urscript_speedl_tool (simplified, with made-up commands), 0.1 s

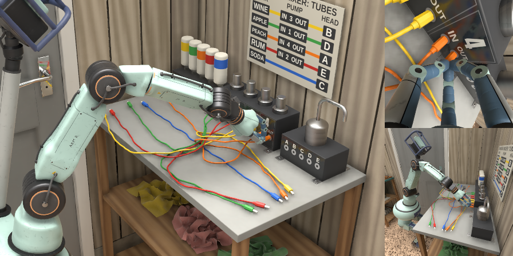R 239 911 1628, 60 68 43, 78 -36 -52, 0, tips 0 -7 147, 6 5 147, -8 4 147. Base. Camera 975, 1 48 88, 100 -1 0

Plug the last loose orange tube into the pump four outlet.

speedl(in_tool([-0.008, -0.006, -0.040, 0.00, 0.00, 0.00]), a=5)
rq_move(210)
set_thumb([0.000, 0.000, 0.000])
set_index([0.011, 0.001, 0.001])
set_middle([0.000, 0.000, 0.000])
set_base([0.000, 0.000, 0.00])
